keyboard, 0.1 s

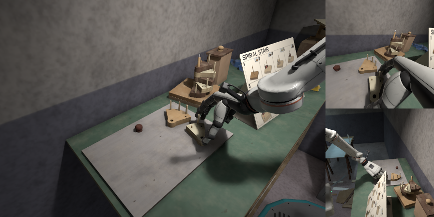R 144 437 526, -44 90 3, 5 -1 100, 114, tips 21 -2 177, 34 134 178, 9 134 178, -14 57 94, -30 56 85. Base. Camera 1349, 0 56 83, 100 1 0

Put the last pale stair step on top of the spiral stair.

> f7 x1
